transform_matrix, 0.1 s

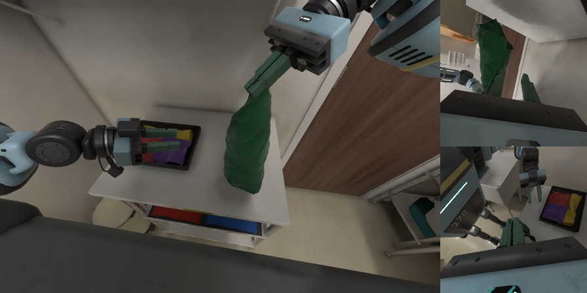R 423 -12 391, -43 64 -63, 82 57 1, 2. L 415 168 242, 47 -83 -31, 87 49 1, 34. Base. Head 8 50. Camera 176 11 518, 64 9 -76, 15 -99 0
right matrix: -0.367 0.824 -0.432 0.423 0.516 0.567 0.643 -0.012 0.774 0.013 -0.633 0.391; gripper: 0.002
left matrix: -0.145 0.871 0.469 0.415 0.278 0.491 -0.826 0.168 -0.950 0.011 -0.313 0.242; gripper: 0.034
base: 0.000 0.000 0.000
head: 0.146 0.867

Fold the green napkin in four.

right matrix: -0.364 0.825 -0.433 0.424 0.516 0.566 0.643 -0.012 0.775 0.010 -0.631 0.390; gripper: 0.000
left matrix: -0.145 0.871 0.469 0.416 0.277 0.491 -0.826 0.168 -0.950 0.010 -0.313 0.242
